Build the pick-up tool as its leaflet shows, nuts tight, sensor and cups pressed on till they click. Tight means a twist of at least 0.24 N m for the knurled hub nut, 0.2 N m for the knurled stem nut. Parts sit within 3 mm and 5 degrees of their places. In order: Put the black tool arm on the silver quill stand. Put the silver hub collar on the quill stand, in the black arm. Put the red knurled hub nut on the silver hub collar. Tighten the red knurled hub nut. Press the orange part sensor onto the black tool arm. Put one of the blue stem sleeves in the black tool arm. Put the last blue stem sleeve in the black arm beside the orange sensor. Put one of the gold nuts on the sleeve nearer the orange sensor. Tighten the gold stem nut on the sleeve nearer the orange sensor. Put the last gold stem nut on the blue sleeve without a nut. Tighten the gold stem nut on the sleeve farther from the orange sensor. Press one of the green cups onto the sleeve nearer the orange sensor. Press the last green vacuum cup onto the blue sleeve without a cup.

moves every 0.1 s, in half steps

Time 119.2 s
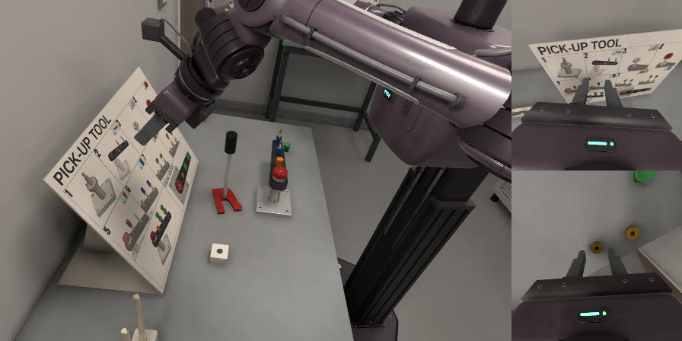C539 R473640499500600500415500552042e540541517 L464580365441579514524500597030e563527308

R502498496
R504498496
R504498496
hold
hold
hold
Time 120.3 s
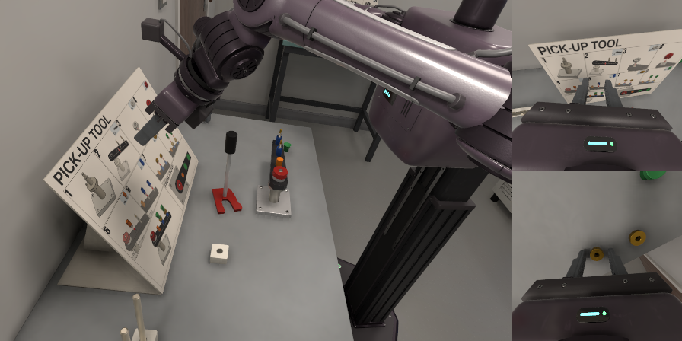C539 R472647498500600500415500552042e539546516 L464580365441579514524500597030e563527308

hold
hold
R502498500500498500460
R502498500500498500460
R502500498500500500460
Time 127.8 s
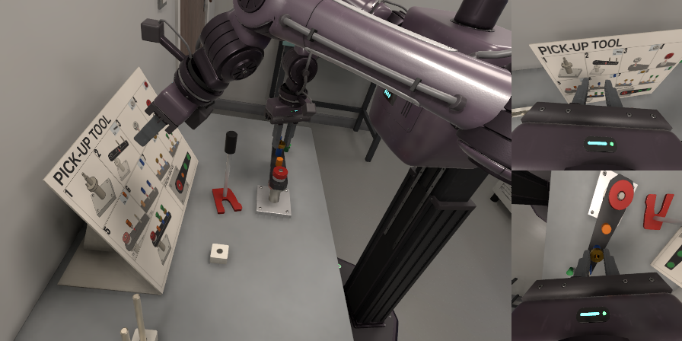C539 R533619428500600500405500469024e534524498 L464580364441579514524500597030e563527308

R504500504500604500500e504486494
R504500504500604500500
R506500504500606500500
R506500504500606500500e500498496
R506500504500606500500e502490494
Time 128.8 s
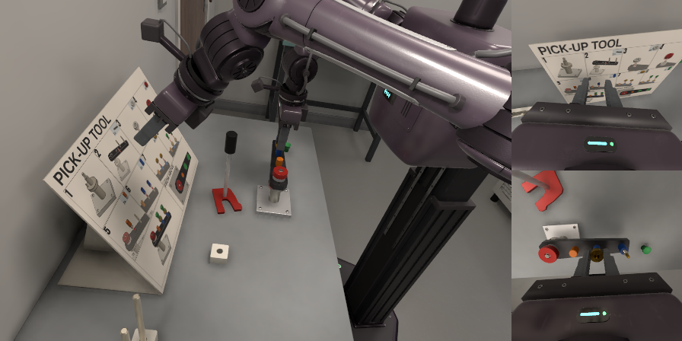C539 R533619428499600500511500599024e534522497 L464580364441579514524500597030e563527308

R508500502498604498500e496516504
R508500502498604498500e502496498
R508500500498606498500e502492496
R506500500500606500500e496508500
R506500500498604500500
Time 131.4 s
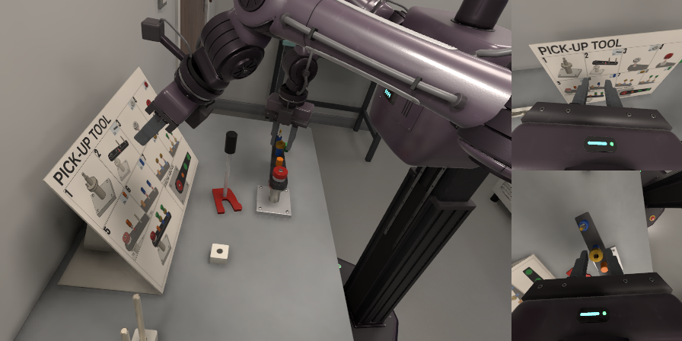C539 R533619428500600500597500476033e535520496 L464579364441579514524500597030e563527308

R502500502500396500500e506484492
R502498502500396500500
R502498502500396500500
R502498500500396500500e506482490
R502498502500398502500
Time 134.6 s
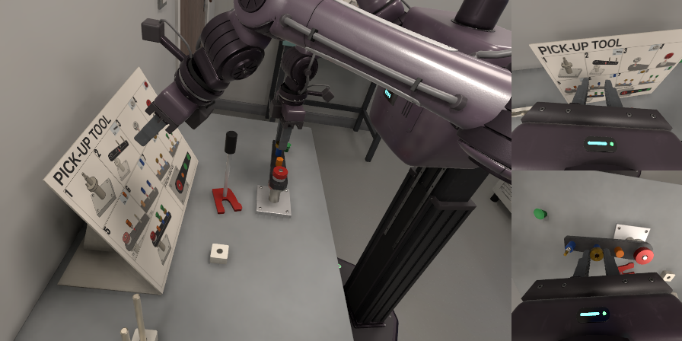C539 R533618428500600500518500402025e546499485 L464580364441579514524500597030e563527308

R502500502500544500500
R502500502500588500500
R502500502500602500500e486518512
R502500502500602500500
R502500502500602502500
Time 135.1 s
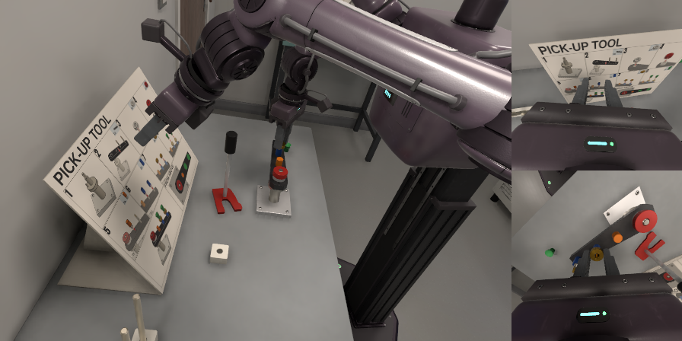C539 R533618428500600500440500420025e543503488 L464580364441579514524500597030e563527308

R502500502500602502500
R502500502500602500500e488518510
R502500502498602500500
R502500502498602502500
R502500502500602500500e488518508
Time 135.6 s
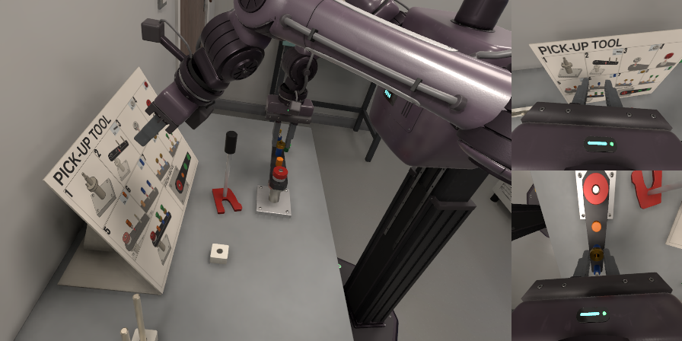C539 R533619428500600500400500506025e540508492 L464580364441579514524500597030e563527308

R502500502500602500500
R502500502500602502500
R502500502500602500500e490518506
R504500502500602500500
R504500502500602502500
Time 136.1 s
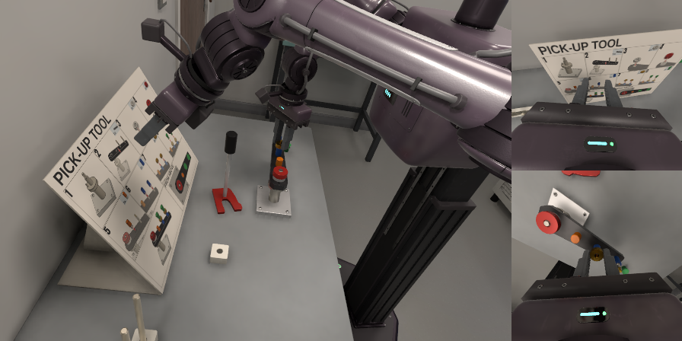C539 R533619428500600500449500586025e538513494 L464580364441579514524500597030e563527308

R504500502500604500500e492518506
R504500502500604500500
R504500502500602500500
R504500502500602500500e492518504
R504500502500602500500
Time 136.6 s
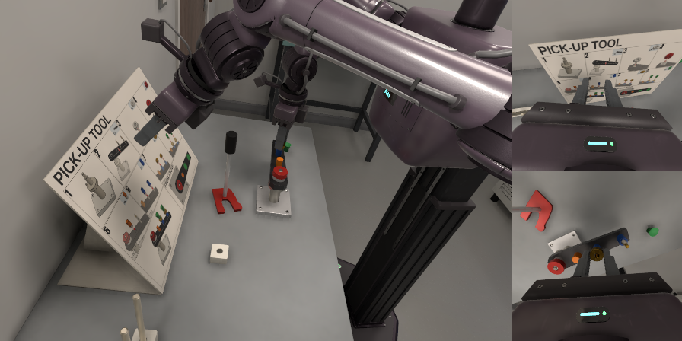C539 R533619428499600500544500590025e536518496 L464580364441579514524500597030e563527308

R504500502500602500500
R504500502500602500500e494514502
R504500502500602500500
R504500502500602500500
R502500502498602500500e496514504
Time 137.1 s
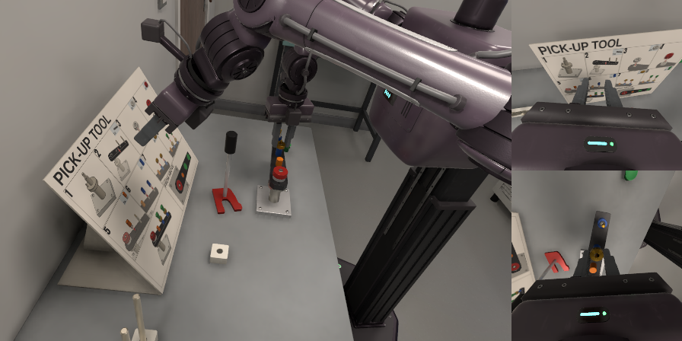C539 R533619428500600500599500513025e534523497 L464580364441579514524500597030e563527308

R502500502498602500500
R502500502500602500500e500496496
R502500502500604500500
R502500502500602500500e498506500
R502500502500596500514
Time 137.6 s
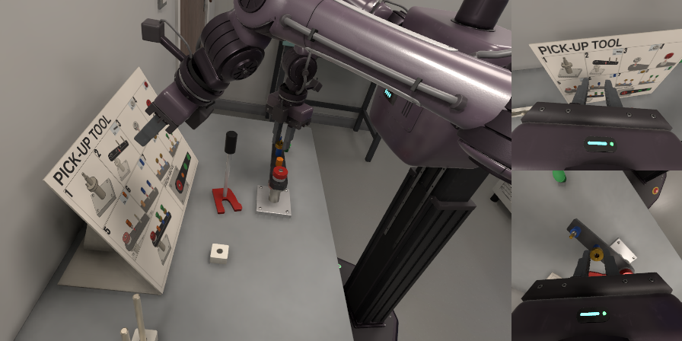C539 R533619428500600500566500425025e534523498 L464580364441579514524500597030e563527308

R502500502500566500508
R502500502500534500500
hold
R502500500500502500500
hold
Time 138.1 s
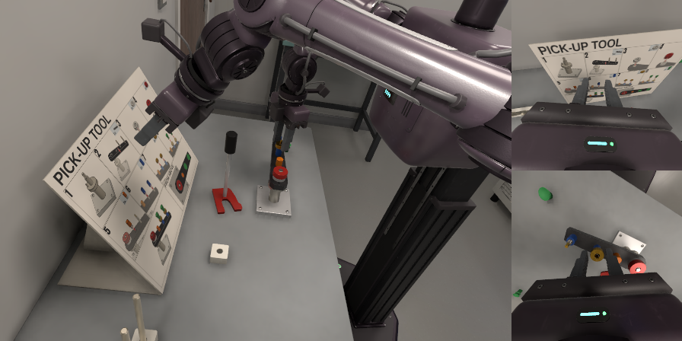C539 R533619429500600500546500411033e534525498 L464580364441579514524500597030e563527308

hold
hold
hold
R502498502500456500500
R502498502500414500500e504484494
R504498500500400500500
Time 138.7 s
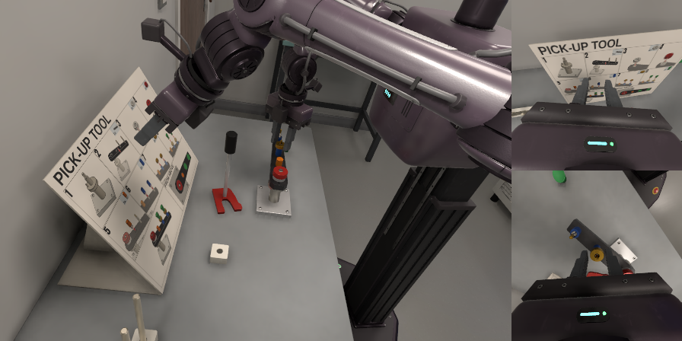C539 R533619429500600500579500438033e534523497 L464579364441579514524500597030e563527308

R502498500500398500500
R502500500500398500500e504486494
R502500502500398500500
R502498502500398500500e506482494
R502498502500398500500
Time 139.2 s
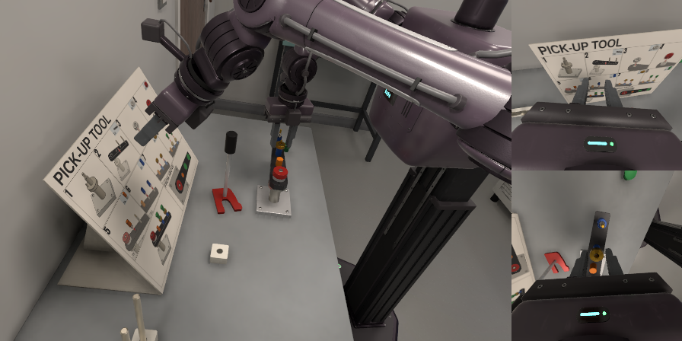C539 R533619429500600500595500532033e535519496 L464580364441579514524500597030e563527308

R502498500500398500500
R502498502500398500500e506484494
R502498502498398500500
R502500500500398500500e506482492
R502500500500400500500
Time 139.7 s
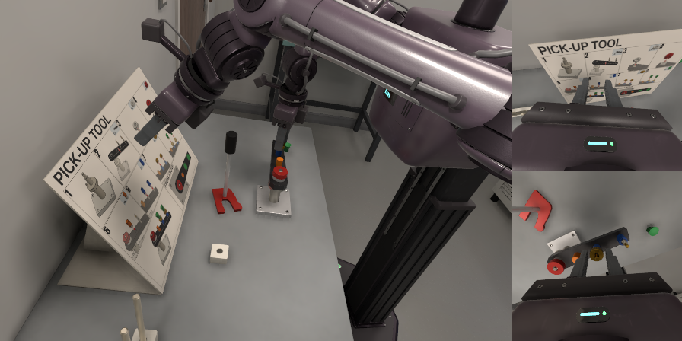C539 R533619428500600500526500596033e537514494 L464580364441579514524500597030e563527308

R502498502500398500500
R502498502500398500500e508482492
R502500502500398500500
R502500500500398500500e506482488
R502498502500400500500
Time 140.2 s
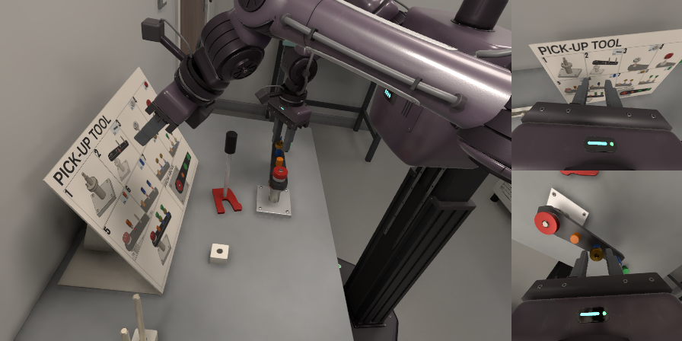C539 R533619428500600501435499576033e539509491 L464579364441579514524500597030e563527308

R502498502498398500500e510482490
R502500500498398500500
R502498500500398500500
R502498502500398500500e510482484
R502498502500398500500
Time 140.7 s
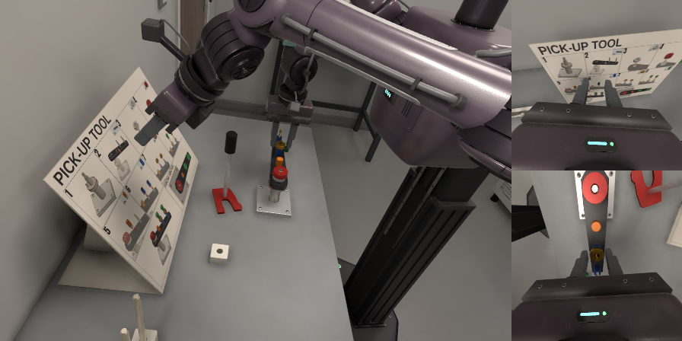C539 R533619429500600500401500488033e542504488 L464580364441579514524500597030e563527308

R502498502500398500500
R502500500500398500500e498504498
R502500500500398500500
R502498502500400500500
R502498502500398500500
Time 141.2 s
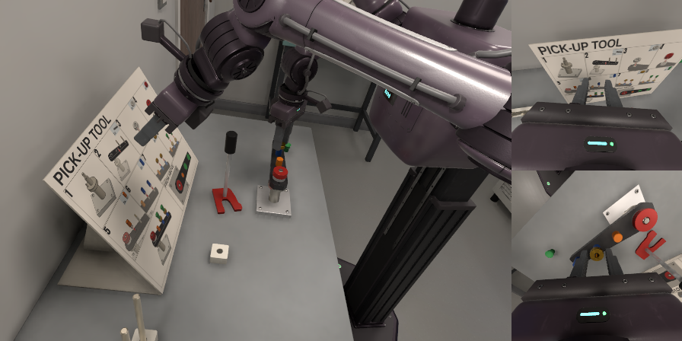C539 R533619428500600500455500411033e544502487 L464580364441579514524500597030e563527308

R504500502500398500500
R502498502500404500467
R502498500500434500500e508486484
R502500502500468500500
R502500502500488500500
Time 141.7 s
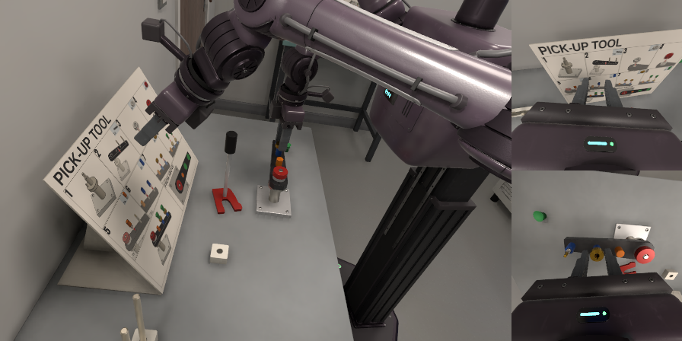C539 R533619428500600500515500401025e547498484 L464580364441579514524500597030e563527308

hold
hold
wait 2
R502498502500544500500
R502498502500586500500
R502498502500600500500
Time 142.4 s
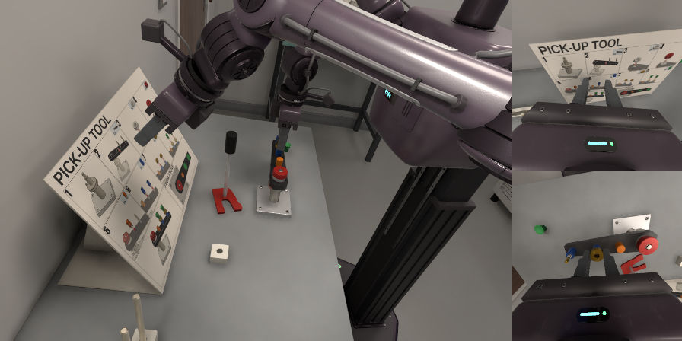C539 R533619428500600500483500401024e545500485 L464580364441579514524500597030e563527308

R502498502500602500500e486518512
R502498502500602500500
R502500502500602500500
R502500502500602500500
R502500502500602500500e490518508
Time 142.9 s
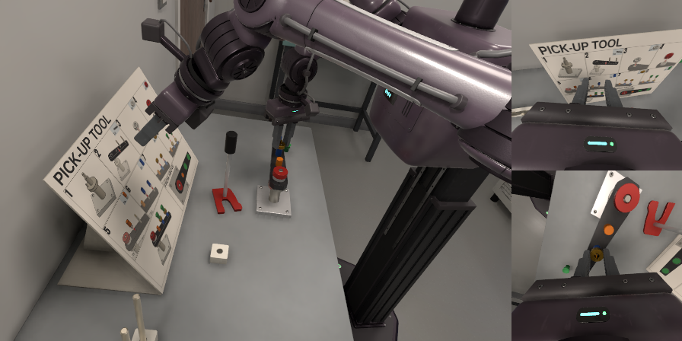C539 R533619428500600500409500459024e542505489 L464580364441579514524500597030e563527308

R502500502500602500500
R502500504500602500500
R502500504500602500500
R502500504500602500500e490516506
R504500502500602500500
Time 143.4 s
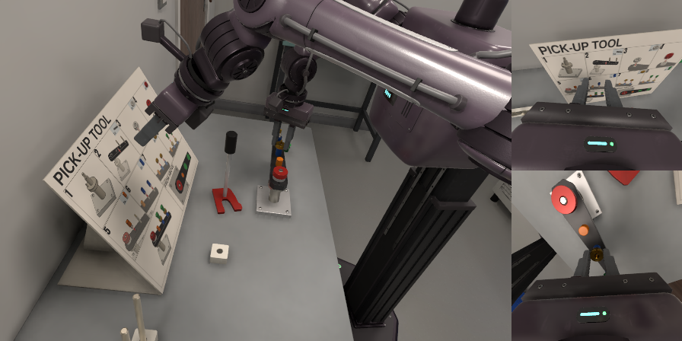C539 R533619428500600500415500553024e539510492 L464580364441579514524500597030e563527308

R504500502500602500500
R504500502500600500500
R504500502500600500500e492516504
R504500502500602500500
R504500502500602500500
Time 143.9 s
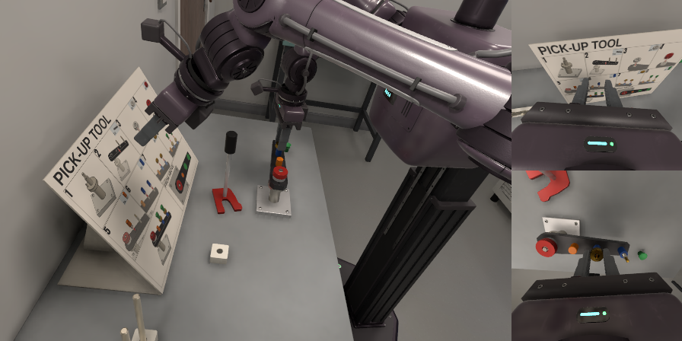C539 R533619428500600500497500600024e537515495 L464580364441579514524500597030e563527308

R504500502500602500500e492518504
R504500502500602500500
R504500502500602500500
R504500502500600500500e494516502
R504500500500600500500
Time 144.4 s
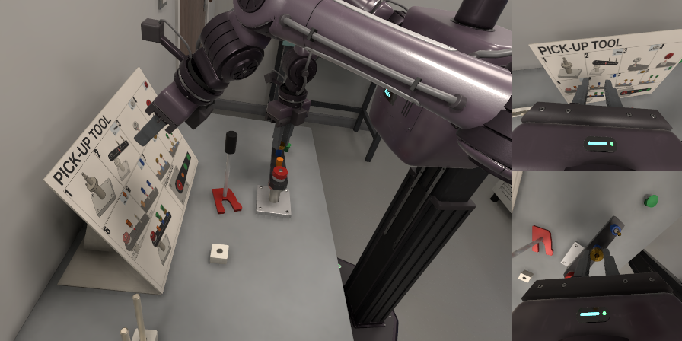C539 R533619429500600500581500559024e535520496 L464580364441579514524500597030e563527308

R504500500500602500500
R504500500500602500500e494516502
R502500500500602500500
R502500500500602500500e496508502
R502500500500602500500e502488496
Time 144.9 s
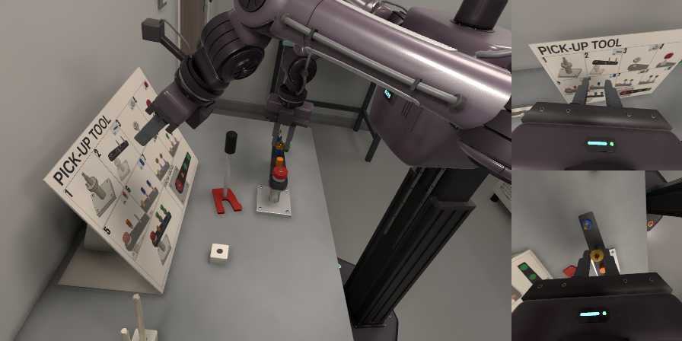C539 R533619429500600500594500466024e534524497 L464579364441579514524500597030e563527308

R502500500500602502500
R502500500500596502515
R502500500498566500509e498508502
R502500502500532500500
R502500502500512500500
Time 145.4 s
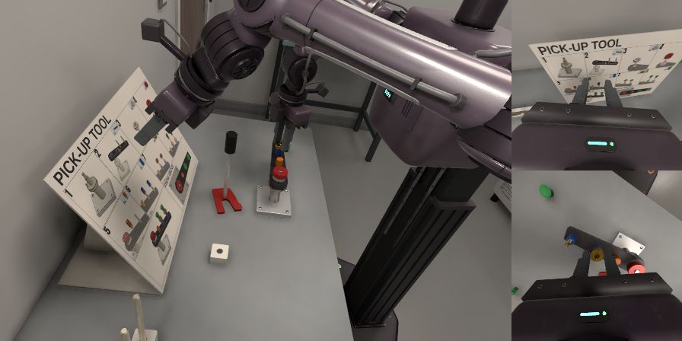C539 R533619429500600501549500413033e534523497 L464580364441579514524500597030e563527308

R502498500
hold
hold
hold
hold
R502500500500458500500
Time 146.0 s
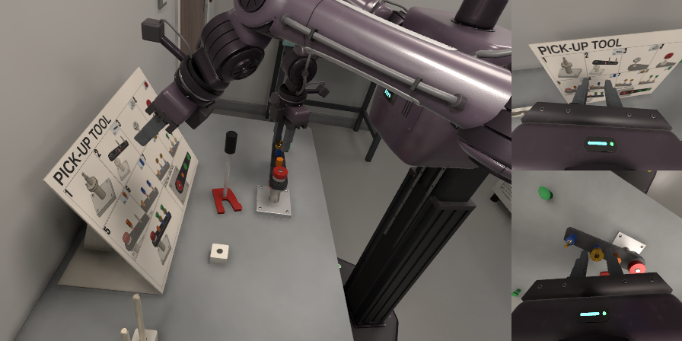C539 R533619428500600500552500414033e534524497 L464580364441579514524500597030e563527308

R502500500500414500500
R502498502500398500500e504486496
R502498502500398500500
R502498502500398500500e504486494
R502500500500398500500
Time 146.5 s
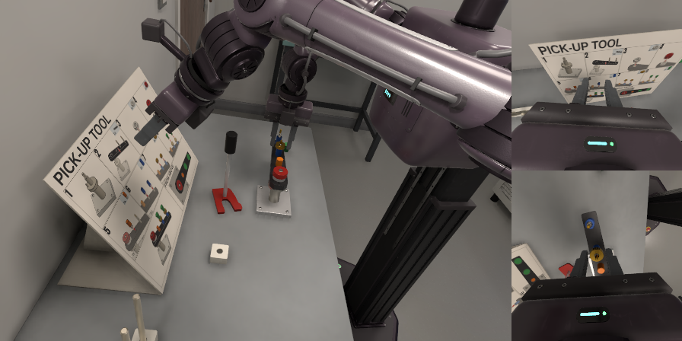C539 R533619429500600500600500494033e535520496 L464580364441579514524500597030e563527308

R502500502500398500500e506482492
R502498500500398500500
R502498502500398500500
R502500502500398500500e506484492
R502500502500400500500
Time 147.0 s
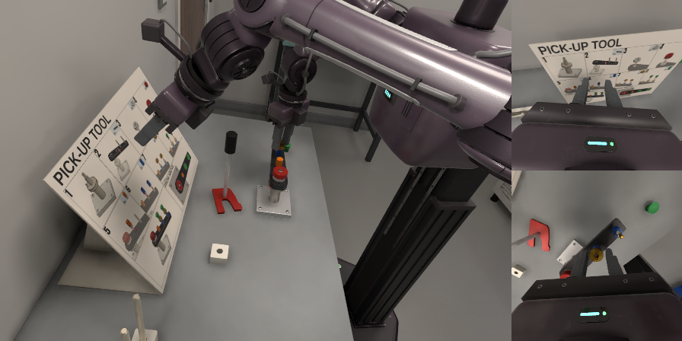C539 R533619429500600501561500580033e537515494 L464580364441579514524500597030e563527308

R502498500498400500500e508482492
R502498502500398500500
R502498500500398500500
R504500500500398500500e506484490
R502498502500398500500
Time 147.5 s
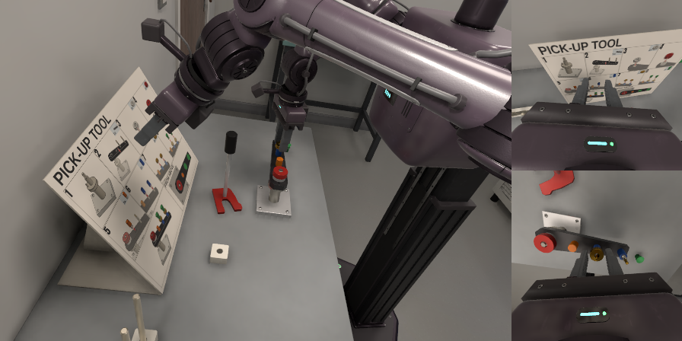C539 R533619428500600501468499595033e539510492 L464580364441579514524500597030e563527308

R502498502500398500500e508482490
R502498500498398500500
R502500502500398500500e510482488
R502500502500398500500
R502498502500398500500
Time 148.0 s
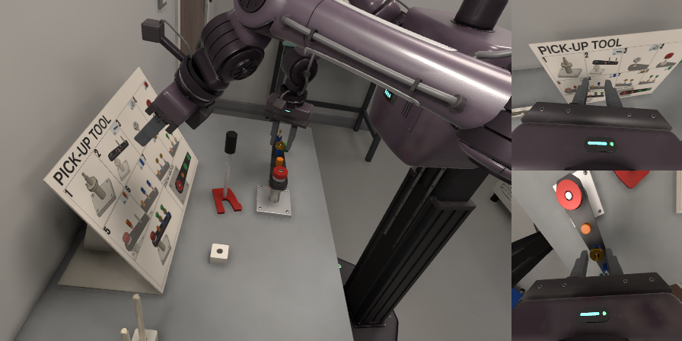C539 R533619428500600500403500526033e542505489 L464580364441579514524500597030e563527308

R502498500500398500500e510480484
R502500500500400500500e502492490
R502500502500400500500e496504500
R502498502500398500500
R502498502500398500500e498504500
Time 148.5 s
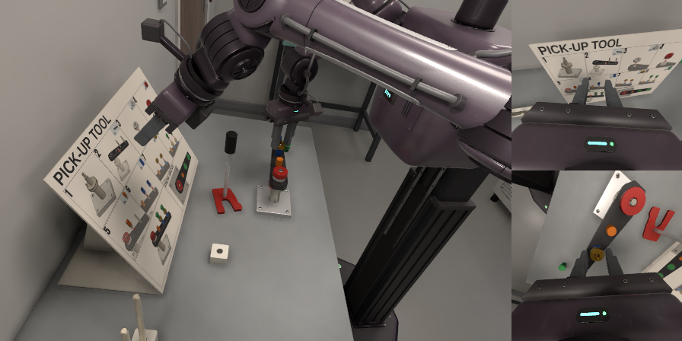C539 R533619428500600500425500434033e543503487 L464580364441579514524500597030e563527308

R502498502500398500500
R502500502500398500500
R502500500500398500500
R502498500500404500467
R502498502500434500500
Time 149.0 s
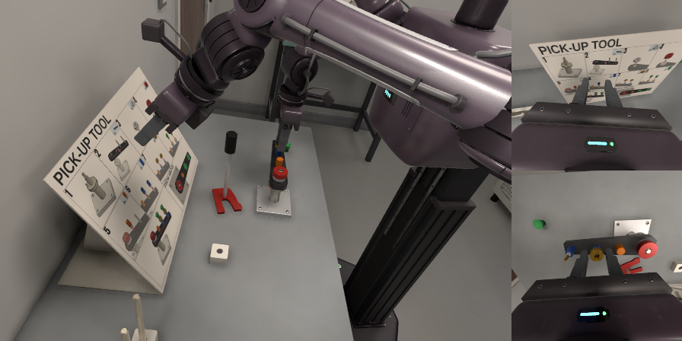C539 R533619428500600500507500400033e545500486 L464580364441579514524500597030e563527308

R502498502500468500500
R502500502500488500500
hold
hold
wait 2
R502500502500544500500
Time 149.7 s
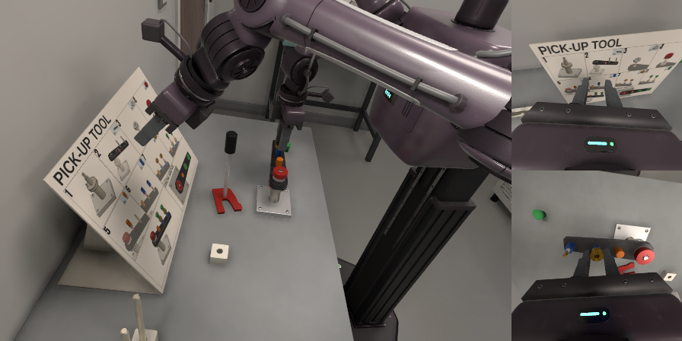C539 R533619428500600500516500401025e545500485 L464580364441579514524500597030e563527308

R502500502500588500500
R502500502500602500500
R502500502500602500500e486518508
R502500502500602500500
R502500502500602500500
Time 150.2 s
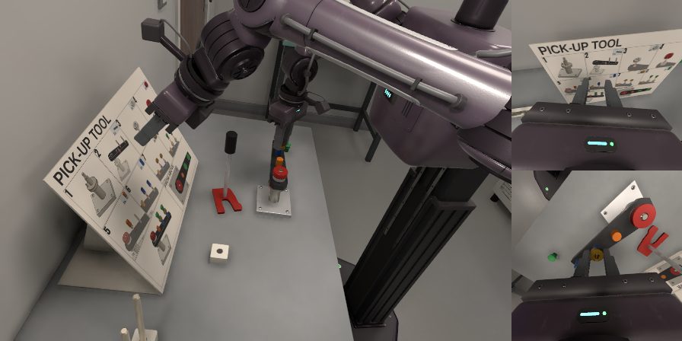C539 R533619428500600500431500427025e542505489 L464580364441579514524500597030e563527308

R502500502500602500500
R502500502500602500500e490518508
R502500502500602500500
R502500502500602500500
R502500502500602500500e488520508
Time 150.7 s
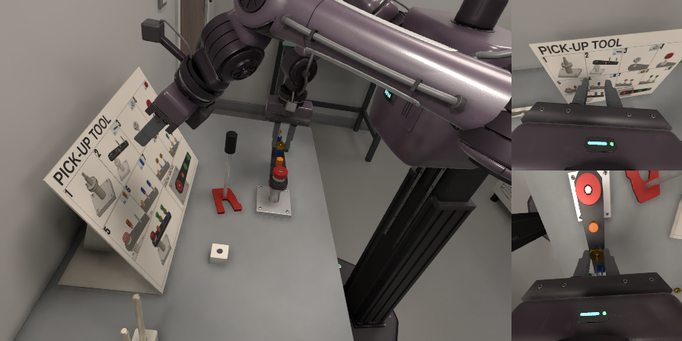C539 R533619428500600500401500516025e539510492 L464580364441579514524500597030e563527308

R502500502500602500500
R502500502500602500500e490518508
R504500502500602502500
R504500502500602502500
R504500502500602500500e492516506
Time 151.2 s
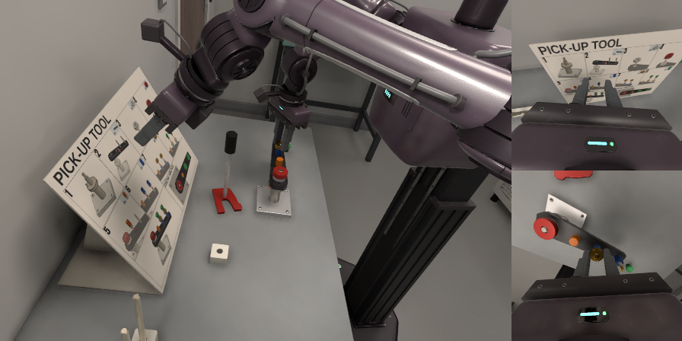C539 R533619428500600500459500591025e537515494 L464580364441579514524500597030e563527308

R504500502500602500500
R504500502500602500500
R504500502500602500500e492520504
R504500502500602500500
R504500502500604500500e494516504
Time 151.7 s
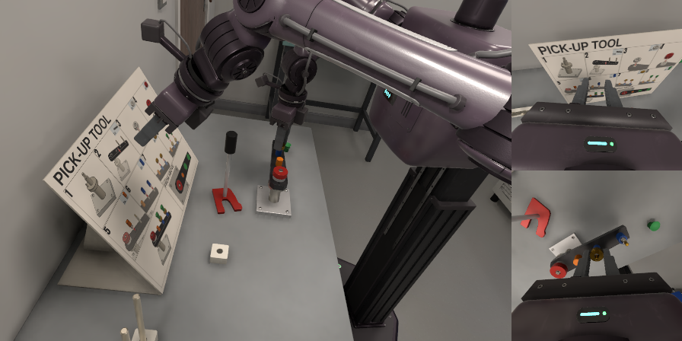C539 R533619428500600500553500585025e535520496 L464580364441579514524500597030e563527308

R504500502498602500500
R504500502498602500500
R504500502500602500500e494514502
R502500502500602500500
R502500500500602500500e498500498
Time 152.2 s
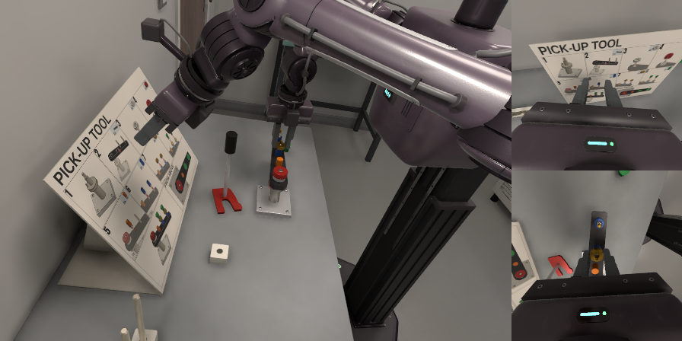C539 R533619428500600500600500503025e534524498 L464579364441579514524500597030e563527308

R502500500500602500500e502490494
R502500500500602500500
R502500502500602500500e496514502
R502500502500596502515
R502500502500566502508
